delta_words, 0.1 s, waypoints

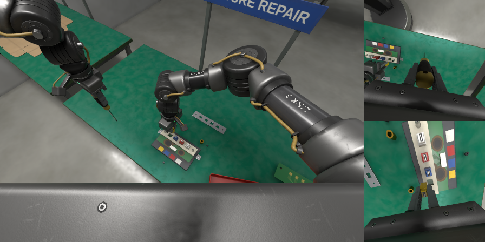R -47 662 339, 0 100 0, -59 0 -81, 15. L -301 454 354, 0 100 0, -80 0 60, 32. Base. Head 0 60. Camera 1528, 0 87 50, 100 0 0

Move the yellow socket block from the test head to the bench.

R right 23 down 7 away 28 tipaway 0 close 5 L away 1 cw 1 close 32 B500500500 E503499
